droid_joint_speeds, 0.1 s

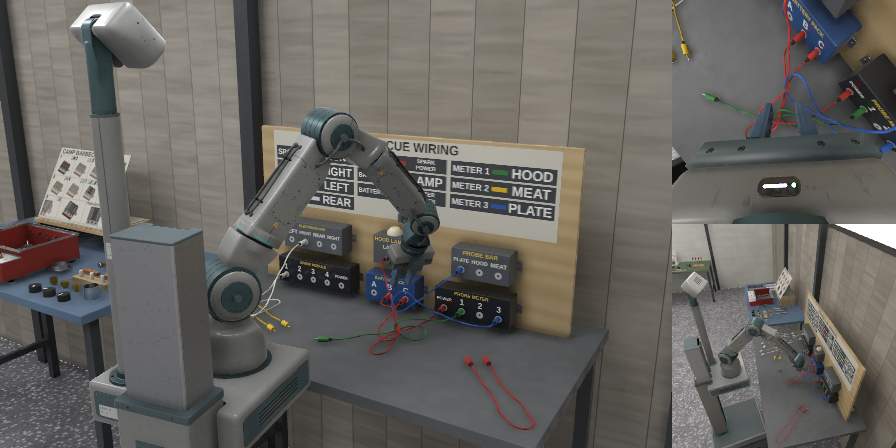R joints 40 33 8 103 36 44 -106, 554 -206 156, 33 35 -88, 73 -68 0, 32. Torso joints 550. Camera -1039 -737 773, 88 40 -27, 41 -91 -2

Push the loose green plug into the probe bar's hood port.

[0.01, 0.01, 0.21, 0.27, -0.32, 0.20, -0.90, 0.71, 0.000]
